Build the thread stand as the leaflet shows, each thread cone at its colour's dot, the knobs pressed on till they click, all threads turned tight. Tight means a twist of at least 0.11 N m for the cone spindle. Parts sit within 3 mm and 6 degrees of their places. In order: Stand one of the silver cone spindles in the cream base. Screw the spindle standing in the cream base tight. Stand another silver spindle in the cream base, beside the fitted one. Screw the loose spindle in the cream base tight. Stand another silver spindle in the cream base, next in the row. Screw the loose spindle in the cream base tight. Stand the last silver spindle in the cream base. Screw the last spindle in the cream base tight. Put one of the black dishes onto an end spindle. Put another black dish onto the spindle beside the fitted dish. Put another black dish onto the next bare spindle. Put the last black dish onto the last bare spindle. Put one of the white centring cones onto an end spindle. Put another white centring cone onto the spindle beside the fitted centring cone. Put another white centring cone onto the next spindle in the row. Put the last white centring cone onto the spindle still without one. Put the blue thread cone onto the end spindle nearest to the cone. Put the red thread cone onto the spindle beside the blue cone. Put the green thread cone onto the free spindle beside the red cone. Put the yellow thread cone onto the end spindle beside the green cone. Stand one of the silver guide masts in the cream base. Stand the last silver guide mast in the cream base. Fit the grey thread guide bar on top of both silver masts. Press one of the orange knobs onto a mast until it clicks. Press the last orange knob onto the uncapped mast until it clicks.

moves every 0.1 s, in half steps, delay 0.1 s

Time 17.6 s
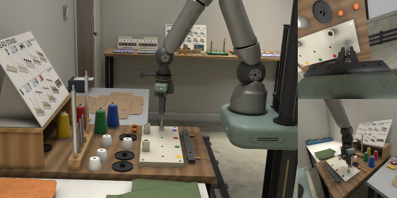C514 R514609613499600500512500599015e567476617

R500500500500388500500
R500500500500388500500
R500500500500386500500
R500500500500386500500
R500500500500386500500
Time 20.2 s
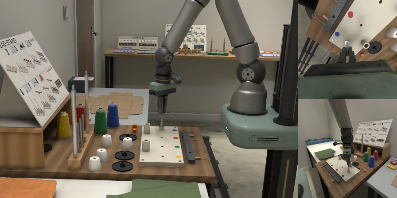C514 R514609614500600500419500441007e566478632

R498500500500614500500
R498500500500614500500
R498500500500614500500
R498500500500612500500
R498500500500612500500
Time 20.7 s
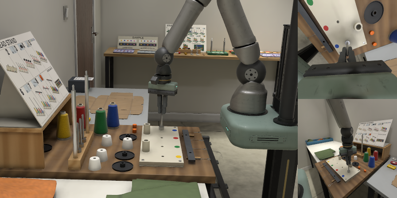C514 R514609614500600500410500544007e566477625

R498500500500614500500
R498500500500614500500
R498500500500612500500
R498500500500612502500
R498500500500614502500
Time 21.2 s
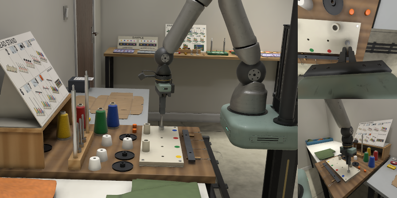C514 R514609614500600500498500600007e566477619

R498500500500614500500
R498500500500614500500
R498500500500614500500
R498500500500612500500
R498500500500612500500
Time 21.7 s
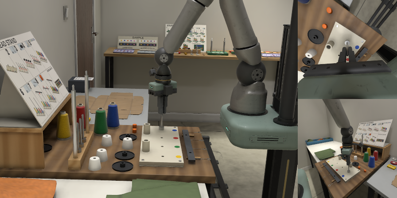C514 R514609613500600500588500547007e567477613

R498500500500614500500
R498500500500614500500
R498500500500614500500
R498500500500612500500
R500500500500612500500
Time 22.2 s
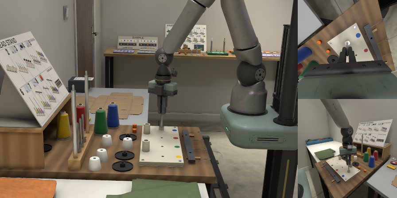C514 R514609613500600500582500443007e567477606

R500500500500614500500
R500500500500614500500
R500500500500604500510
R500500500500564500508
R500500500500522500500
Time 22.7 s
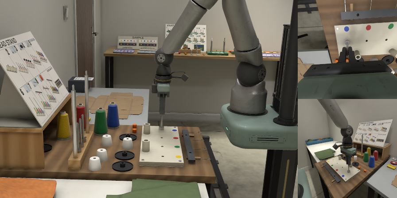C514 R514609614500600500496500400017e567479598

hold
R500500500
hold
hold
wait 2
R500500500500452500500
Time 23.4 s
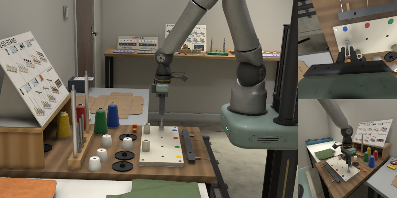C514 R514609613500600500492500400015e567479597

R500500500500404500500
R500500500500388500500
R500500500500386500500
R500500500500386500500
R500500500500386500500
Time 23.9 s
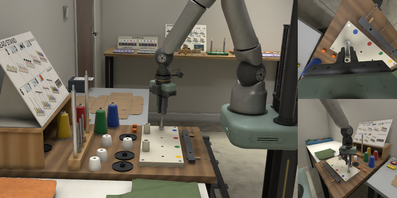C514 R514609614500600500574500433015e567478603

R500500500500388500500
R500500500500388500500
R500500500500388500500
R500500500500388500500
R500500500500386500500
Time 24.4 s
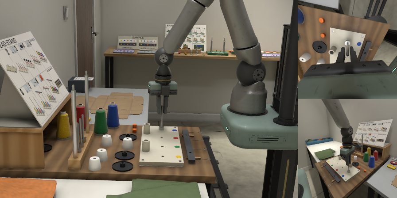C514 R514609613500600500594500535015e567477610

R500500500500386500500
R500500500500388500500
R500500500500388500500
R500500500500388500500
R500500500500386500500
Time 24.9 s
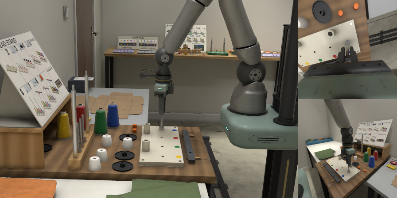C514 R514609613499600500513500599015e567477616

R500500500500386500500
R500500500500388500500
R500500500502388500500
R500500500502386500500
R500500500500386500500
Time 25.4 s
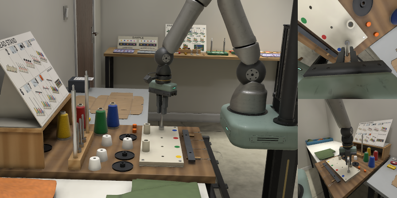C514 R514609613500600500418500557015e566477622

R500500502500386500500
R500500500500386500500
R500500500500388500500
R500500500500388500500
R502500500500386500500
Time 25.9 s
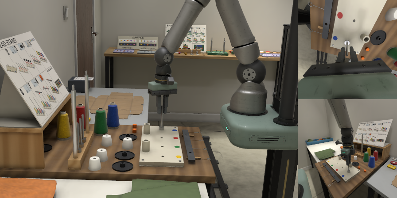C514 R514609614500600500412500453015e566478629

R500500500500386500500
R500500500500388500500
R500500500500388500500
R500500500500396500485
R500502500500436500500
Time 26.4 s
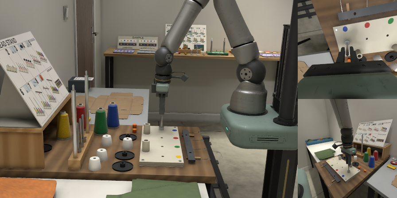C514 R514609613500600500501500400015e565480638

R500500500500478500500
hold
hold
hold
R500502500500550500500
R500502500500598500500
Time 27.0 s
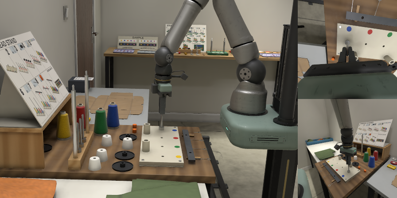C514 R514609613500600500515500401007e564480641

R500502500500612500500
R500502500500614500500
R500502500500614500500
R500502500500614500500
R500502500500614500500
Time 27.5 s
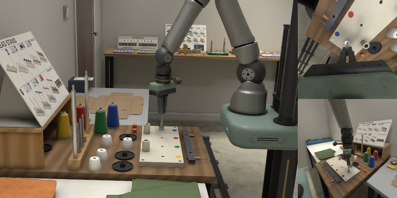C514 R514609614500600500420500440007e565478632

R500502498500614500500
R498502498500614500500
R498502498500614500500
R498502498500614500500
R498502498500612500500
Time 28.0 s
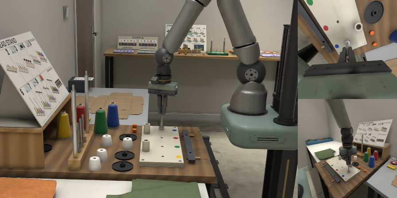C514 R514609614500600500406500534007e566477624

R498502498500612500500
R498502500500614500500
R498502500500614500500
R498502500500614500500
R498502500500612500500
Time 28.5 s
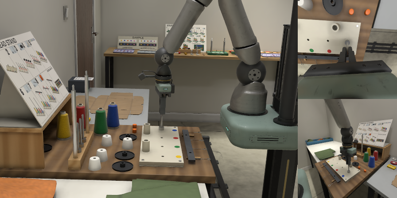C514 R514609614500600500498500600007e566477618

R498502500500612500500
R498502500500614500500
R498502500500614500500
R498502500500614500500
R498502502500614500500
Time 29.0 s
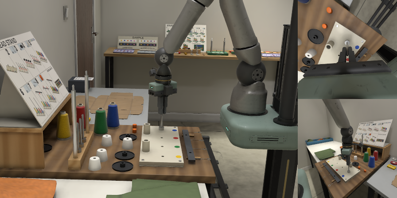C514 R514609613500600500588500548007e567477612

R498502502500612500500
R498502502500612500500
R498502502500614500500
R498502502500614500500
R500502500500614500500
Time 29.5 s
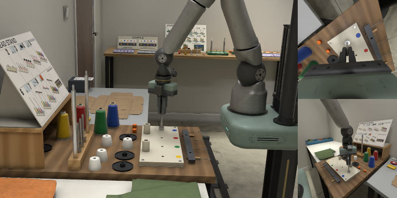C514 R514609613500600500583500444007e567477605

R500502500500614500500
R500502500500612500500
R500502500500604500510
R500502500500564500508
R500502500500522500500e498504484
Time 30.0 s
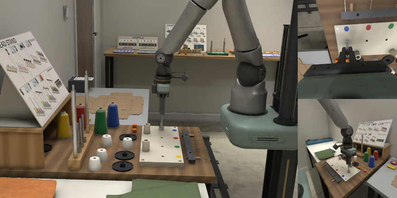C514 R514610613500600500496500400016e567479597

hold
hold
hold
R500500500500450500500
R500500500500402500500
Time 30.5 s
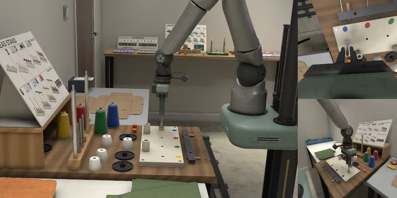C514 R514610613500600500497500400015e567480595

R500498502500388500500
R500498500500388500500
R500500500500388500500
R500500500500386500500
R500500500500386500500
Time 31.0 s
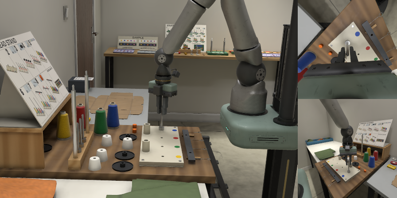C514 R514610614500600500587500450015e567478603

R500500500500386500500
R500500500500388500500
R500500500500388500500
R500500500500388500500
R500500500500386500500
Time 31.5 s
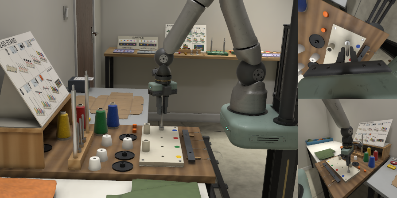C514 R514610614500600500584500554015e566477610

R500500500500386500500
R500500500500388500500
R500500500500388498500
R500500500500386498500
R500502500500386500500
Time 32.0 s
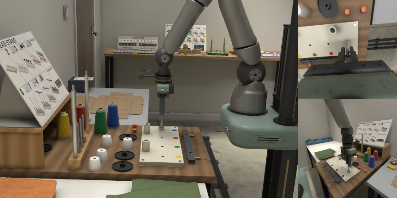C514 R514610614500600500491500600015e566477617

R500500500500388500500
R500500500500388500500
R500500500500386500500
R500500500500386500500
R500500500500388500500
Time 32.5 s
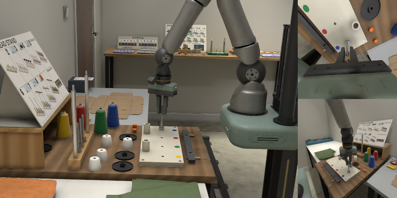C514 R514610614500600500407500537015e566477623

R500500500500388500500
R500500500500388500500
R500500500500386500500
R500500500500386500500
R500500500500388500500
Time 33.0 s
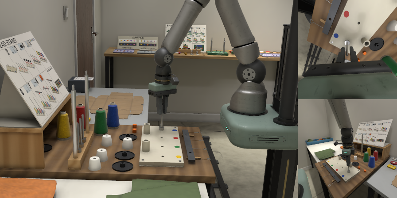C514 R514610614500600500425500434015e565478630

R500500500500388500500
R500502500500386500500
R500500500500394500485
R500500500500436500500
hold
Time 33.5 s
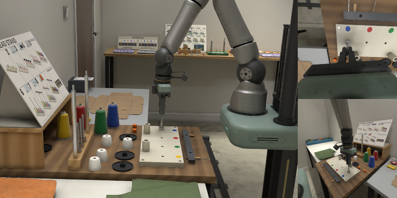C514 R514610613500600500516500401007e564480639

R500500500500498500500
hold
hold
R500500500500548500500
R500500500500598500500
R500500500500612500500
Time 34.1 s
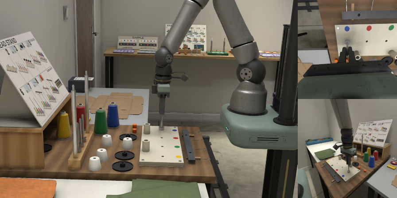C514 R514610614500600500494500400007e564480639

R500500500500612500500
R500500500500614500500
R500500498500614500500
R500500498500612500500
R500500498500612500500
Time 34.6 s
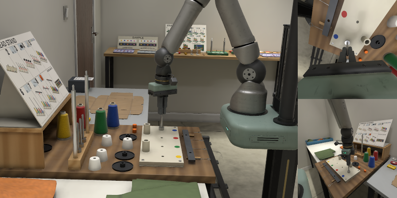C514 R514610614500600500408500460007e565478630

R500500498500612500500
R498500498500614500500
R498500498500614500500
R498500498500612500500
R498500498500612500500
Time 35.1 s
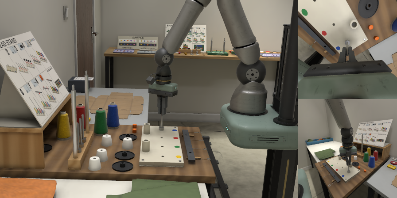C514 R514610614500600500422500563007e566477622

R496500498500614500500
R496500498500614502500
R496500500500614502500
R496500500500614500500
R496500500500614502500
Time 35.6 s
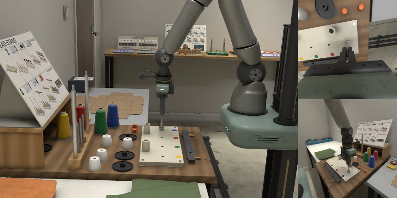C514 R515610614500600500509500600007e566477616

R496500500500612502500
R496500500500612500500
R496500502500614500500
R498500502500614500500
R498500502500612500500
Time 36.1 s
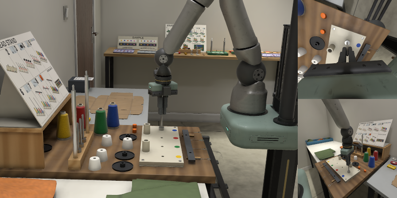C514 R514610613500600500596500527007e566477610

R498500502500612500500
R498500502500614500500
R500500502502614500500
R500500502500614500500
R500500502500614500500
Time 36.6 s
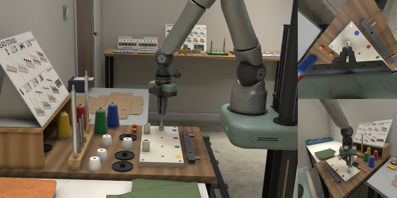C514 R514610613500600500568500427007e566478603

R500500500502614498500
R500500500500606498510
R500500500500564500508
R500502500500520500500
R500502500
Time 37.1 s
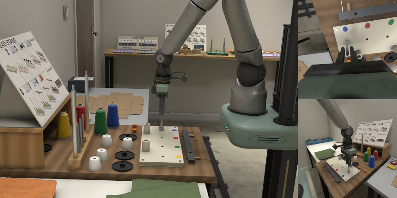C514 R514610613500600500492500400015e566480595

hold
hold
R500506500502484506505
R500514500500466512515
R500518500498448518500
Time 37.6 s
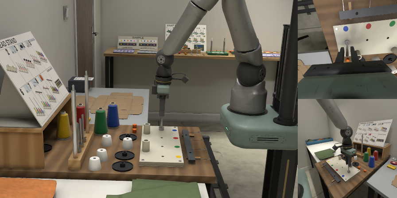C514 R514611613497600500501500400030e566480595

R500520500496436522504
R500516500494438522500
R500514502492444518500
R500512500492446514500e487502568
R500512500490444514500e483506564
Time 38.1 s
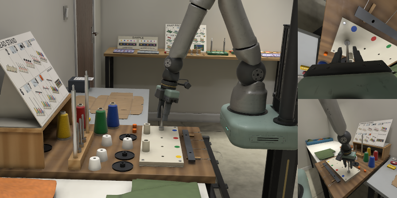C514 R514616614482598488553500415034e565477612

R500514500488440512500e479512566
R500516502488434510500e473516560
R500518500490422508500
R498522500492416504500
R500524500496422502500
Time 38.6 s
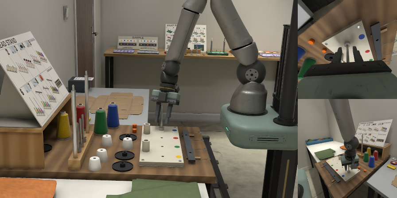C514 R514620613488594468594500465034e558481628

R502524500498436500500
R500522500500462500500
R498518502500484500500
R502508500500494500500
R500502500500498500480
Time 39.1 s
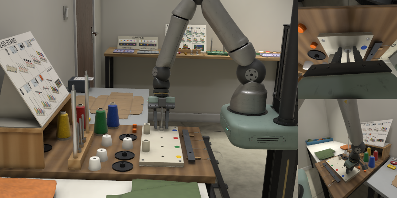C514 R514626614502593464600500505034e548488630

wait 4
R498500500500502500492
hold
hold
R498500500500518500500
R498500500500534500500
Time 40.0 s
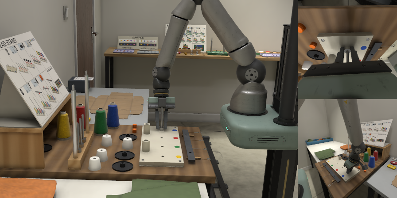C514 R514626613502593464600500506021e548488630

R498500500500540500500
R498500500500540500500
R498500500500540500500
R498500500500538500500
R498500500500532500500
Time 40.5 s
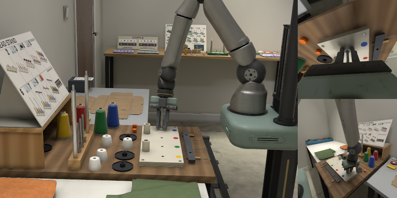C514 R514626613490593466596500472021e551486633

R498500502500522500500
R500500502500514500500
R500500502500510500500
hold
R500500500500504500500
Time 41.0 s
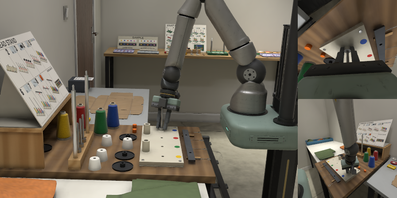C514 R514626613484593468589500455021e552486635

hold
hold
R498500500500502500513
hold
R500500500
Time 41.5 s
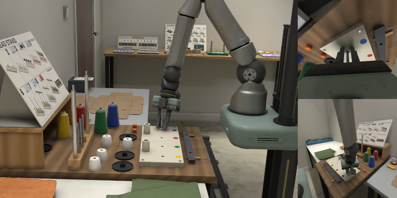C514 R514626613483593468589500454021e552486635

hold
hold
hold
R500476500
R500450500
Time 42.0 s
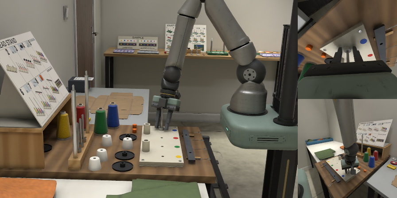C514 R514626614483593468588500453034e553486635

R502426498
R500412500
R498406500
R494406496500494498500
R480410484504466498500
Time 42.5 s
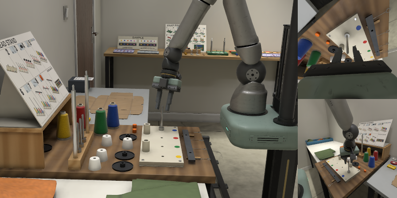C514 R514603613483593468589500454034e572475623

R464418471510436496500
R455436465512420496500
R451454465514410500500
R451466465514406502500
R451472465512408504497
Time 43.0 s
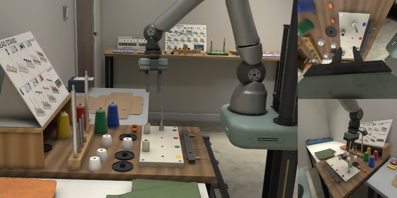C514 R503584605505597475598500521034e575474619

R448478467510408506500
R446482467510408508500
R445484465510408510500
R443486465508408512500
R439488463504408514500
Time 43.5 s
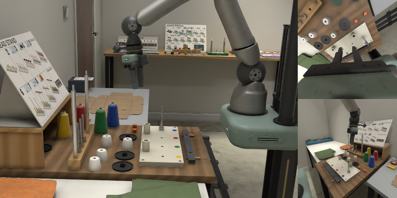C514 R488578596512599494544500590031e562479615

R433492459502408514496
R427494451500410514500
R419498445498416512497
R415504445498444508500
R413512443498474504500
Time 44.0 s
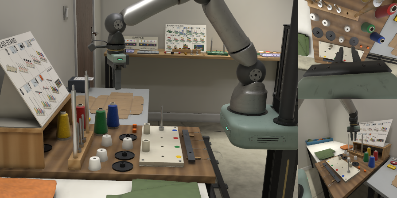C514 R468576583502600501464500593026e549487612

R415522443498490502500
R417532447
R425548455
R437562461
R458558477
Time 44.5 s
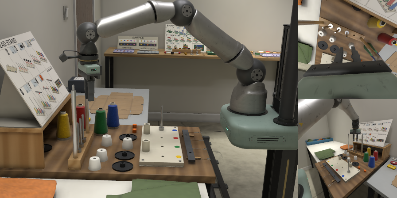C514 R445586568501600500457500590026e529507603

R478546492
R492524498
R498508500
hold
hold
